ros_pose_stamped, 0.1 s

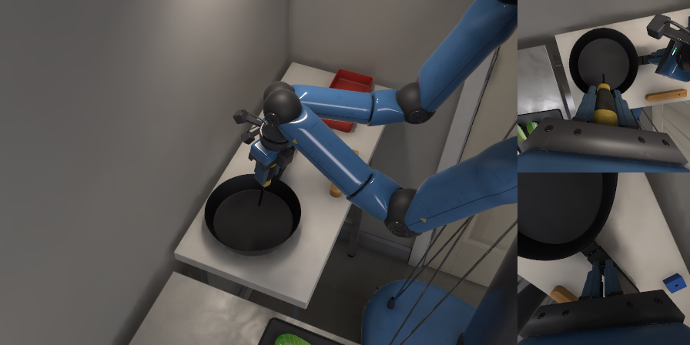R 540 -169 65, 0 0 -100, 72 -69 0, 10. L 548 8 222, 15 -7 -99, -60 -80 -3, 30. Camera 429 885 1279, 10 -64 -77, -99 -13 -2
right_pose: {position: {x: 0.5398, y: -0.1693, z: 0.0649}, orientation: {x: 0.921, y: 0.391, z: 0.000, w: 0.002}}
right_gripper: {position: 0.0098}
left_pose: {position: {x: 0.5479, y: 0.0083, z: 0.2216}, orientation: {x: 0.946, y: -0.314, z: 0.085, w: 0.011}}
left_gripper: {position: 0.0298}

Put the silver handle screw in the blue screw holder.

right_pose: {position: {x: 0.5398, y: -0.1690, z: 0.0655}, orientation: {x: 0.790, y: 0.613, z: 0.000, w: 0.002}}
right_gripper: {position: 0.0061}
left_pose: {position: {x: 0.5476, y: 0.0085, z: 0.2217}, orientation: {x: 0.946, y: -0.314, z: 0.086, w: 0.011}}
left_gripper: {position: 0.0200}
